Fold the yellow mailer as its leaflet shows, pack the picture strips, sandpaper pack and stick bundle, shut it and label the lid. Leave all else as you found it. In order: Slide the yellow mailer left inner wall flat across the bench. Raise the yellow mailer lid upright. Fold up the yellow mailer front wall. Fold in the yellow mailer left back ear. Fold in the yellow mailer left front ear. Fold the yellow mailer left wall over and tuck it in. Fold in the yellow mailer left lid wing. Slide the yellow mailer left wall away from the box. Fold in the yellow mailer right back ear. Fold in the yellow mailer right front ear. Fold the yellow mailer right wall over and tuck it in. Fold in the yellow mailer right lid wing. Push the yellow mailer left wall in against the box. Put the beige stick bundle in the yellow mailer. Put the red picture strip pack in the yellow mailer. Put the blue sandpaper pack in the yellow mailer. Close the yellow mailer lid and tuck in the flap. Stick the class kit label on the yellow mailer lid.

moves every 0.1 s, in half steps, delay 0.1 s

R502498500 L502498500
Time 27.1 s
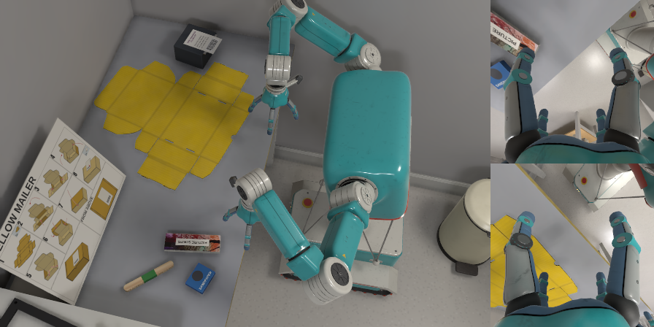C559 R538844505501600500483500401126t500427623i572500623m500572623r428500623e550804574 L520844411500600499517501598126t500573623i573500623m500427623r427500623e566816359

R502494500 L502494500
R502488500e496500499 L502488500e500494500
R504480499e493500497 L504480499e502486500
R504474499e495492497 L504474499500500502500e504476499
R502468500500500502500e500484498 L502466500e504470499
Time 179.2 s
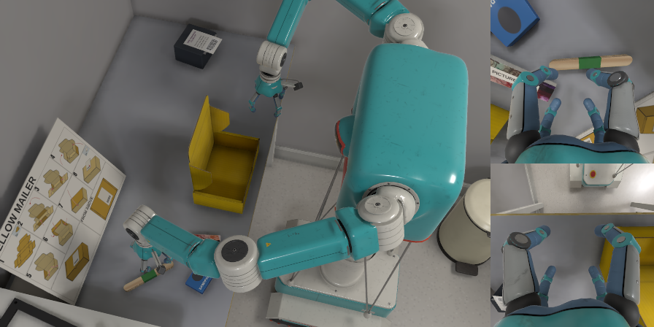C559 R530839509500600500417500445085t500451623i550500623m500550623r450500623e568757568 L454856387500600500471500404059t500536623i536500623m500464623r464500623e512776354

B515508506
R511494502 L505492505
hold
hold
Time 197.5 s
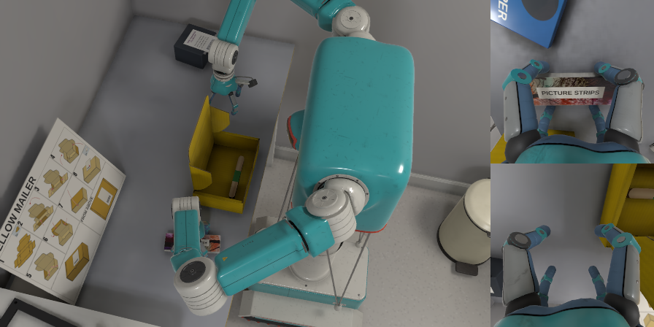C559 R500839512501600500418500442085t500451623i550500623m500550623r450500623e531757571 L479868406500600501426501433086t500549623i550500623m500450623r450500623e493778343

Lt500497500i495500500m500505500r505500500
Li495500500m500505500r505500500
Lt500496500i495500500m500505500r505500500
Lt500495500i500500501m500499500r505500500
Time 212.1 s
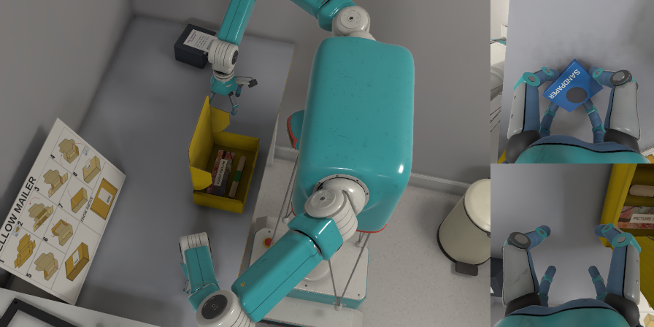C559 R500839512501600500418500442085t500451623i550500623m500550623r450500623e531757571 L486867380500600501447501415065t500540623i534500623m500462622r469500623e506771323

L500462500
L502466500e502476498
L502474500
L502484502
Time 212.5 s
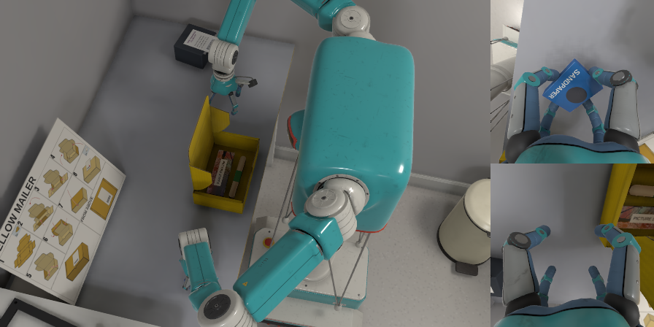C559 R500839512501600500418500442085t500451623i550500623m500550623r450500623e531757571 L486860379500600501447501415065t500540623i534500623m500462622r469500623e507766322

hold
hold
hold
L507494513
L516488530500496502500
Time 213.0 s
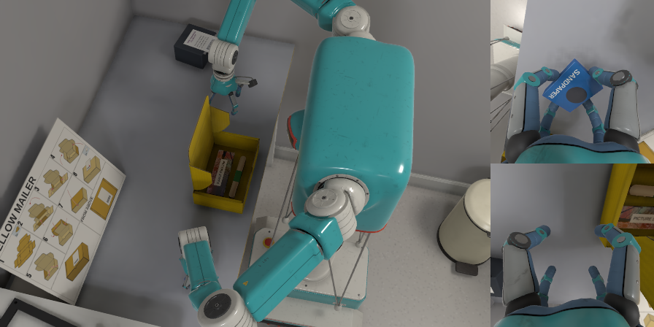C559 R500839512501600500418500442085t500451623i550500623m500550623r450500623e531757571 L486859380500600501447501415065t500540623i534500623m500462622r469500623e507765321

L531478555502494502500
L545472575502492502500
L552468584503490504500
L555468587503490504500
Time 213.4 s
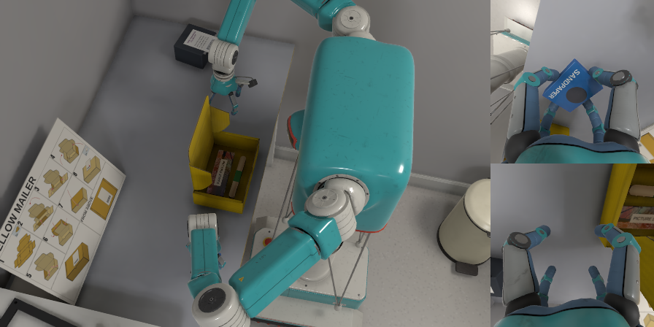C559 R501839511501600500418500442085t500451623i550500623m500550623r450500623e531757571 L493854393499600502452501412065t500540623i534500623m500462622r469500623e501768328

L557468587502490502500
L558468591502490502500
L554470592502488502500e453518596
L548472593502488502500e459520605
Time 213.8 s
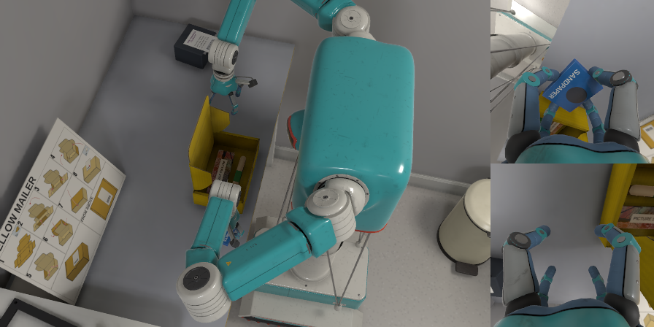C559 R500839511501600500418500442085t500451623i550500623m500550623r450500623e531757571 L504849410497600503458502409065t500540623i534500623m500462622r469500623e494772340

L539476599500488502500e464522613
L527482603500488502500
L516488607500488502500i485500496m499513497r512500497
L504492609502488502500
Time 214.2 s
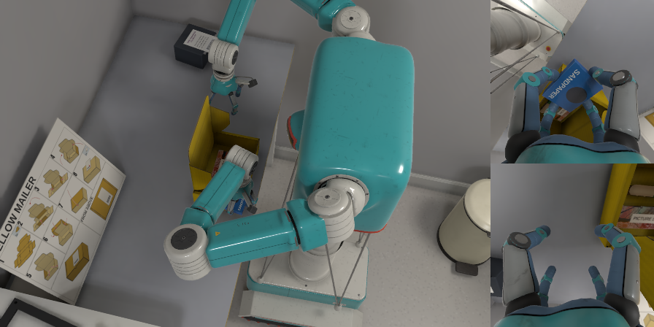C559 R500839511501600500418500442085t500451623i550500623m500550623r450500623e531757571 L512844432496600503466502406065t500540623i534500623m500462622r469500623e485776364

L497494604500488502500
L496494596500490502500m499513498
L498494574500492500500m499513498
L499494547m499513498
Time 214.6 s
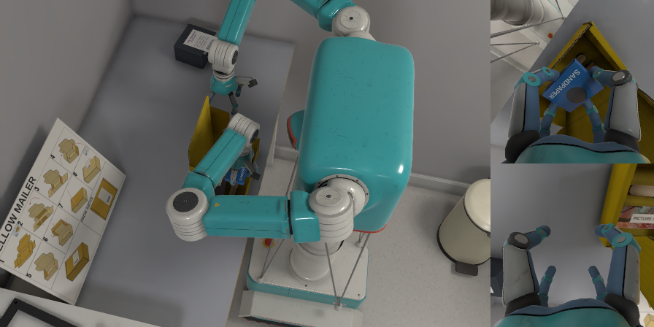C559 R500839512501600500418500442085t500451623i550500623m500550623r450500623e531757571 L512843454494600503474501403065t500540623i533500623m500462622r469500623e485779387

L500496520m499513497
Lm499513497
L502498500500498502500m498513497
Lm498513497
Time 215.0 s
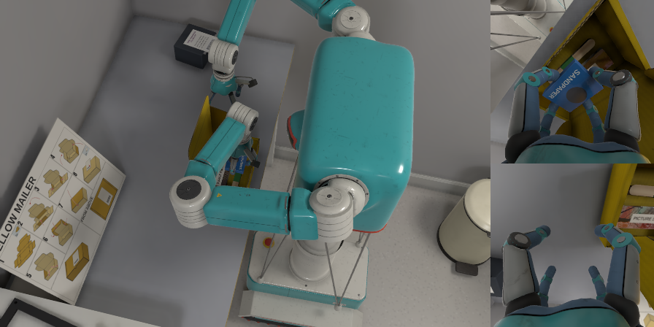C559 R500839512501600500418500442085t500451623i550500623m500550623r450500623e531757571 L511843461494600503476501403065t500540623i533500623m500462623r469500623e486779393

Lm498513497
L500500500m498513497
L492510501m498513497
L482522503m498513497
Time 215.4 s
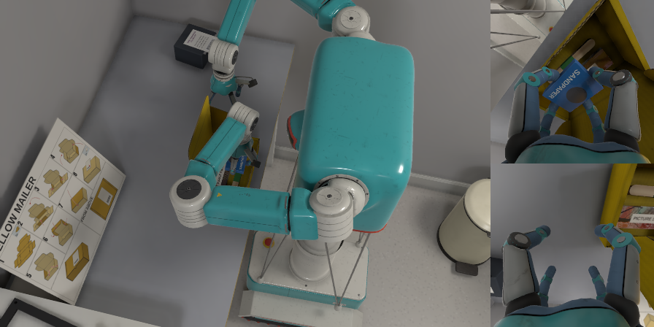C559 R500839512501600500418500442085t500451623i550500623m500550623r450500623e531757571 L511843461494600502477501403065t500540623i533500623m500462623r469500623e486779393

L471536508m498513497
L463548509m498513497
L469554508m498513497
L480550504m498513497
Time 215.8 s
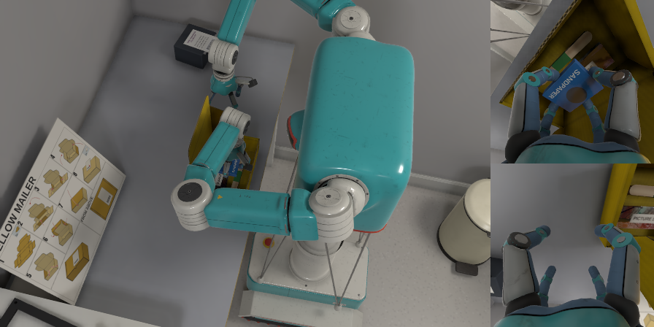C559 R500839512501600500418500442085t500451623i550500623m500550623r450500623e531757571 L505851462494600502477501403065t500540623i533500623m500462623r469500623e487783392

L492540501m498513497
L500530500m498513497
L502522500m498513497
L502516500t500493499i489500497m498510498r509500498
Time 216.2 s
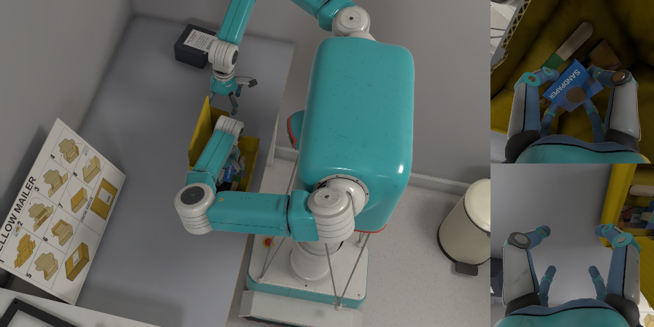C559 R500839512501600500418500442085t500451623i550500623m500550623r450500623e531757571 L502860463494600503477501403065t500540623i533500623m500462623r469500623e488788393

Lt500498499i496500499m499503499r503500499
L502500500t500501500i501500500m500499500r499500500
Lt500502500i502500500m500498500r498500500
Lt500503500i503500500m500497500r497500500
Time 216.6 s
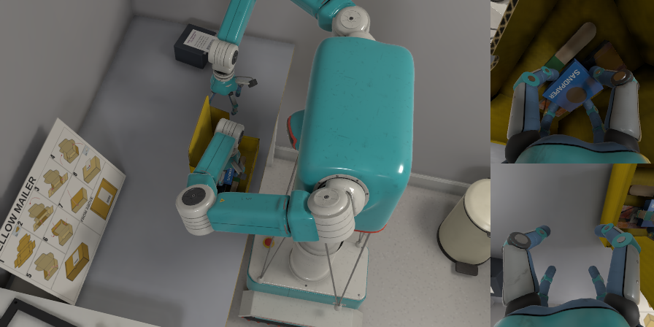C559 R500839512501600500418500442085t500451623i550500623m500550623r450500623e531757571 L503863463493600503477501403068t500542623i535500623m500460623r468500623e489790393

Lt500504500i504500500m500496500r496500500
Lt500506500i510500500m500494500r488500500
Lt500502500m500496500
Lr491500500
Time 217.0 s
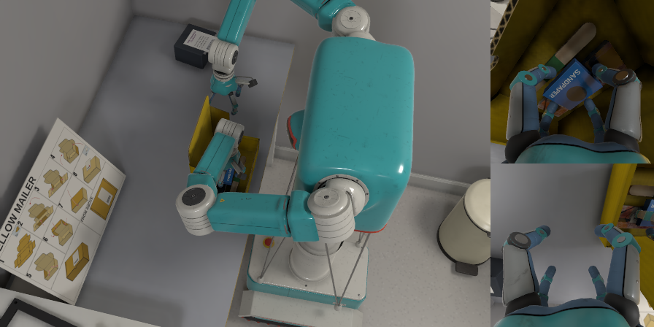C559 R500839512501600500418500442085t500451623i550500623m500550623r450500623e531757571 L503863463493600503477501403078t500547623i541500623m500456623r460500623e489790393

hold
L502496500
L502486500
L502474500
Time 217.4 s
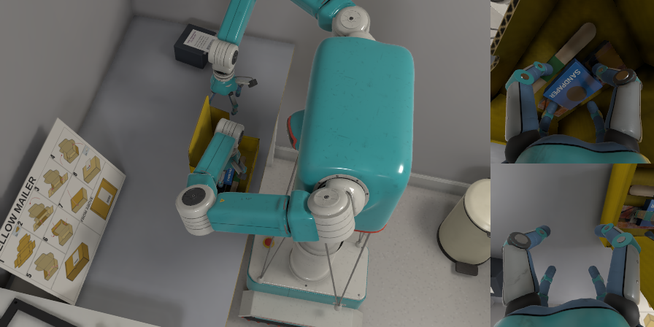C559 R500839512501600500418500442085t500451623i550500623m500550623r450500623e531757571 L503862463494600503477501403078t500546623i546500623m500455623r454500623e489789393

L504460499
L507450497
L521450494
L533454492e494476503
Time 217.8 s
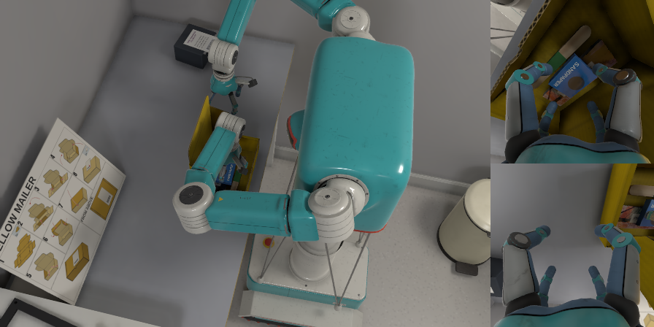C559 R500839512501600500418500442085t500451623i550500623m500550623r450500623e531757571 L505853462493600503477501403078t500546623i546500623m500455623r454500623e487784392

L545452490e494476503
L549454489e495478505
L539464491
L527476493
